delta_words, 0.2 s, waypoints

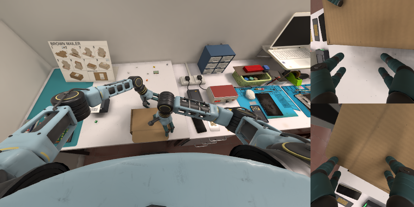R 44 586 192, 0 99 -11, -57 9 82, 102, tips 19 -59 131, 19 58 131, -19 60 131, -19 -59 131. L -8 633 359, 48 87 -14, -88 47 -7, 78, tips 18 47 131, 19 -47 131, -19 -47 131, -19 47 131. Base. Camera 1487, 0 87 50, 100 0 0

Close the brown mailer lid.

R left 15 down 2 near 5 cw 13 tipright 1 open 1t500500500i500501500m500498500r500500500 L down 10 near 9 tipaway 0 open 1t500500500i500500500m500500500r500500500 B500500500
